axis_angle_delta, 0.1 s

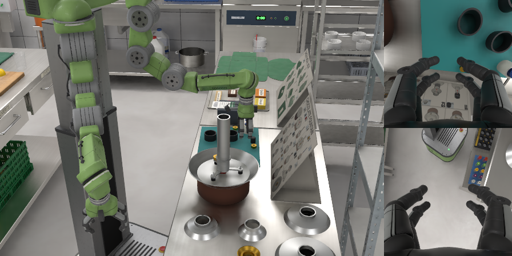R 378 -493 177, -19 28 -94, 82 58 1, 75, tips 18 -45 147, 18 45 147, -18 45 146, -18 -45 147. L 486 318 118, -1 -1 -100, -50 87 -1, 31, tips 18 24 146, 18 -24 147, -18 -24 146, -18 24 147. Base. Camera 1198 -1354 1149, -44 76 -48, 87 49 -3

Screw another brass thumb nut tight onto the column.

right position: 0.0 0.0 0.0; rotation: 0.54 0.83 0.17 0.1; gripper: 7.5; thumb: 0.0 0.0 0.0; index: 0.0 0.0 0.0; middle: 0.0 0.0 0.0; ring: 0.0 0.0 0.0
left position: 0.7 3.7 -3.0; rotation: 0.03 -0.02 1.00 22.0; gripper: 3.1; index: 0.0 0.0 0.0; middle: 0.0 0.0 0.0; ring: 0.0 0.0 0.0
base: 0.0 0.0 0.0
